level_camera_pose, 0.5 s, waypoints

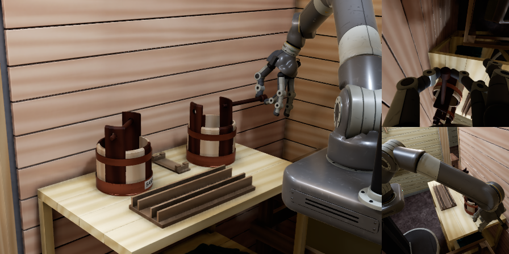R 269 448 1734, -40 91 10, 59 34 -73, 18, tips 0 -21 175, 30 95 176, 0 20 177, -30 94 176. Base. Camera 630, 1 31 95, 100 -2 0
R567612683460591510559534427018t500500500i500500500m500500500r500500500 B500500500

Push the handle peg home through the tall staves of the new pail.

R550612670460591510559534427003t500527488m500460478
